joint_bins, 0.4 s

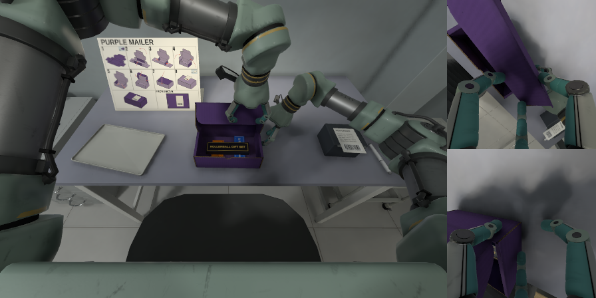R joints 71 40 -73 86 -113 90 -43, 552 -156 788, 1 43 -90, -52 -77 -37, 75, tips 0 -45 147, 39 23 147, -39 22 147. L joints 119 1 -110 96 -102 82 65, 490 -70 949, 28 -1 -96, 96 -3 28, 65, tips 0 41 147, 34 -19 146, -37 -20 147. Torso joints 263. Base. Head 0 53. Camera 100 -1 1290, 60 0 -80, 0 -100 0

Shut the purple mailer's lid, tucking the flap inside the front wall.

128 128 128 128 128 128 128 134 128 128 128 128 128 128 128 128 128 127 126 126 149 113 123 157 119 128 128 128 128 128 128 130 128 127 128 128 128 128 128 128
